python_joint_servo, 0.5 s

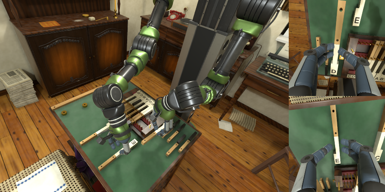R joints -25 47 44 36 -73 109, 676 118 834, 5 -1 -100, -1 -100 1, 21, tips 0 -19 145, 12 18 146, -12 19 146. L joints 3 9 112 41 -112 104, 514 180 876, 9 5 -99, 0 -100 -5, 6, tips 0 10 144, 12 -13 146, -12 -13 146. Torso joints 582. Base. Camera 869 364 1397, -58 -47 -66, -70 71 11
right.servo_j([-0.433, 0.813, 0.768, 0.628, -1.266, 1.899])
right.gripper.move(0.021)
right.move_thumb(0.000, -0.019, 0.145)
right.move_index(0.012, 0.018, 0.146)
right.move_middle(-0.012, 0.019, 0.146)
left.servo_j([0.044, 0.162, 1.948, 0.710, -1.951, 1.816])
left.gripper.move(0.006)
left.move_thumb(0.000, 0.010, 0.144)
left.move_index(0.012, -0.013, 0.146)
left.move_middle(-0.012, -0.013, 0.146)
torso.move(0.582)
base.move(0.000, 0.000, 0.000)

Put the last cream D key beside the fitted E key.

right.servo_j([-0.433, 0.809, 0.762, 0.631, -1.254, 1.890])
right.move_middle(-0.012, 0.018, 0.146)
left.servo_j([-0.237, 0.074, 2.065, 0.631, -1.891, 2.086])
left.gripper.move(0.000)
left.move_thumb(0.000, -0.016, 0.129)
left.move_index(0.012, 0.011, 0.134)
left.move_middle(-0.012, 0.011, 0.134)
